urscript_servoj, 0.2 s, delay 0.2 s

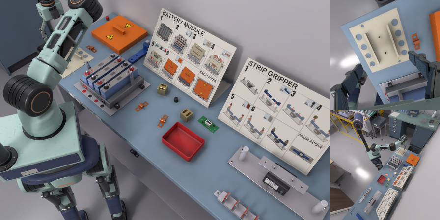R joints -131 -71 -103 84 -70 81 8, 592 -83 1002, -1 -1 -100, 41 -91 0, 118. Torso joints 448. Base. Camera -651 -237 1914, 58 -17 -80, -30 -96 0
servoj([-2.2931, -1.2426, -1.7921, 1.4686, -1.2183, 1.4072, 0.1330])
rq_move(37)
set_torso([0.448])
set_base([0.000, 0.000, 0.0000])

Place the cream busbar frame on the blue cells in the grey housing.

servoj([-2.3762, -1.2659, -1.9509, 1.4369, -1.2102, 1.2603, 0.0279])
set_base([0.000, 0.000, 0.0003])
